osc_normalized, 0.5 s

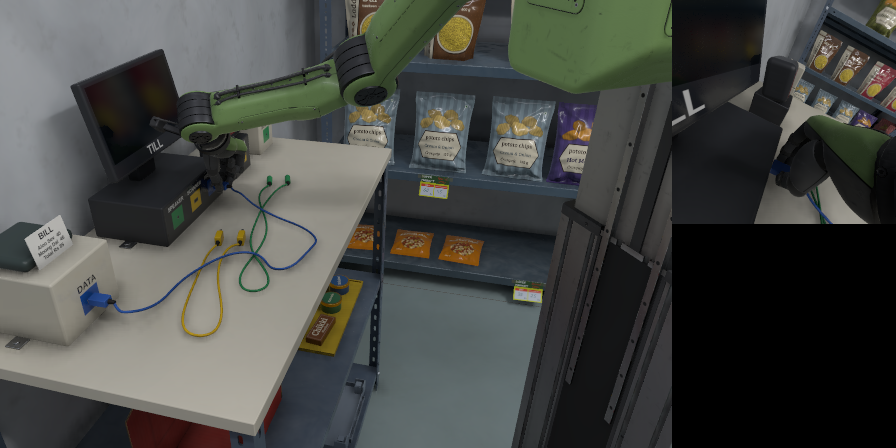R 353 -616 48, 7 -16 -98, -64 -77 8, 11, tips 12 36 123, 21 62 125, 7 62 125, -10 43 56. Base. Camera 499 441 539, -30 -82 -49, -94 35 0

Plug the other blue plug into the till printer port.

[0.012, 0.003, -0.005, 0.000, 0.000, 0.000, 0.99, 0.000, 0.000, 0.000, 0.000, 0.000, 0.000, 0.000, 0.000, 0.000, 0.000, 0.000, 0.000, 0.000, 0.000, 0.000]
